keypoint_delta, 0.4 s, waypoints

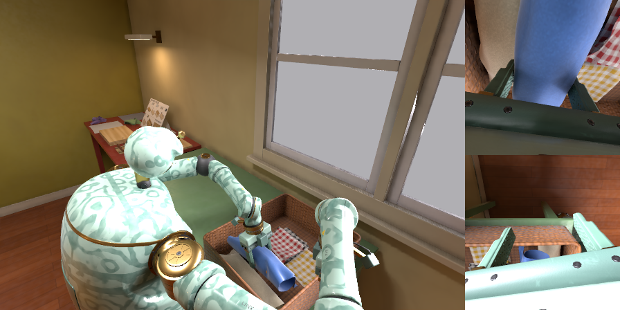R 248 581 431, 5 99 -16, -61 -10 -78, 89. L 99 716 651, 21 97 -13, 79 -9 60, 72. Base. Camera 819, 0 43 90, 100 0 0

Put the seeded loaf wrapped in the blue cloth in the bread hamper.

R500500500 L483488487497501498504500503 B500500500
